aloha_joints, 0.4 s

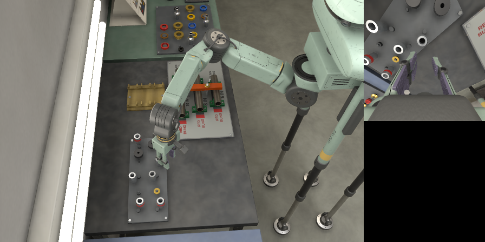R joints 26 109 -90 90 -71 90 -74, 732 191 83, -1 -1 -100, -67 -75 1, 36. Torso joints 618. Base. Camera 717 838 1165, -3 -60 -80, -100 6 -1
[0.452, 1.900, -1.578, 1.578, -1.239, 1.572, -1.289, 0.30, 0.618, 0.000, 0.000, 0.000]

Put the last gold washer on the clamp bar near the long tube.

[0.191, 1.853, -1.663, 1.285, -1.275, 1.561, -1.165, 0.30, 0.618, 0.000, 0.000, 0.000]
